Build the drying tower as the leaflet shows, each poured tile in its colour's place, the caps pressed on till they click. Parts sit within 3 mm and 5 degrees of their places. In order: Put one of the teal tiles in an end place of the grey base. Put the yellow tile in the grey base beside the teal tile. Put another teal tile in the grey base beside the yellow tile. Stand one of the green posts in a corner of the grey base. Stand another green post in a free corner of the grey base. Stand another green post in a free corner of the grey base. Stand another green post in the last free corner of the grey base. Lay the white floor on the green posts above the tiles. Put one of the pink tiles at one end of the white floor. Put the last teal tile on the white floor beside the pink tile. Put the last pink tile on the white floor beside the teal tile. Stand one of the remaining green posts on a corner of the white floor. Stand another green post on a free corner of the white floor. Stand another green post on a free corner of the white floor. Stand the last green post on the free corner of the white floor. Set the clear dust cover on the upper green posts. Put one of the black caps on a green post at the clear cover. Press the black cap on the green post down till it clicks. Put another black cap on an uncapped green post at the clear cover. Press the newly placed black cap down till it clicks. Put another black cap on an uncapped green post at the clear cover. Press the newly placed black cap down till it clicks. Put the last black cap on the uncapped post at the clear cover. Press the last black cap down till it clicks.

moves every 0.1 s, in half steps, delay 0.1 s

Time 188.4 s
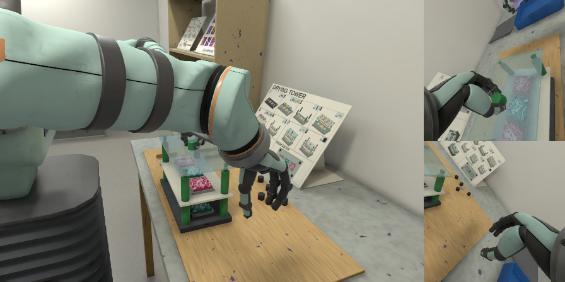C522 R520560336500600500586500551036t512515605i520564606m506564605e444501279 L489567412499600500404499529016t513476604i520447605m505447605e444514490

L498506500
L498506502
L496506502
hold
hold
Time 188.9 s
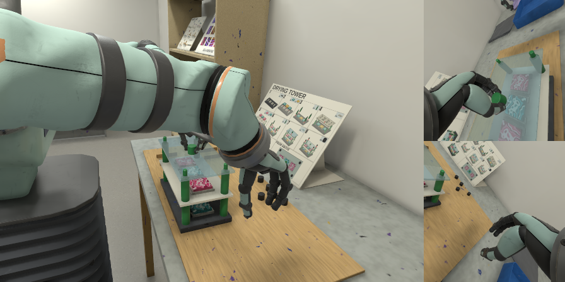C522 R520560336500600500586500551036t512515605i520564606m506564605e444501279 L489569412499600500404499529016t513476604i520447605m505447605e444516489

R502502516500498500500t501502500i500498500m500498500 Lt502484495i498509497m500506497
R508508535500496500500t501504500 Lt501493498i499504499m500503499
R514516556500492498500t501509499i500496499m500496499 Lt500501500i500499500m500499500
R520524575500490498500t500502500i500498500m500499500 Lt500501500
R522528585500490500500t500499500e578500543 L498494502t500501500i500498500m500498500
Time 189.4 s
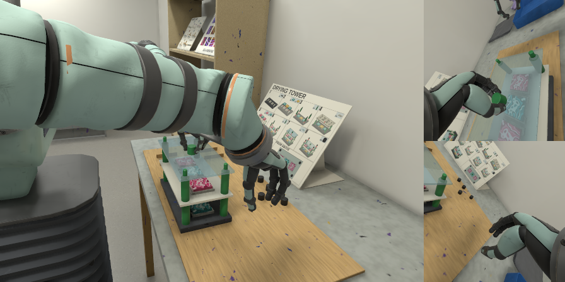C522 R524565347500600500583500556028t513521604i520560605m506561605e455501283 L489569412499600501404499528020t512478604i520446605m505446605e444516489

R522530589500490500500i500501500e580500553 L498490502t500502500i500498500m500498500
R524528589500488498500 L496476504t500503500i500496500m500496500
R522530589500488498500 L493460509500498500500t500508500i500492500m500491500
R522530589500488498500 L486450535500494500500t500506500
R524532589500488498500 L477448562498490500500i500495500
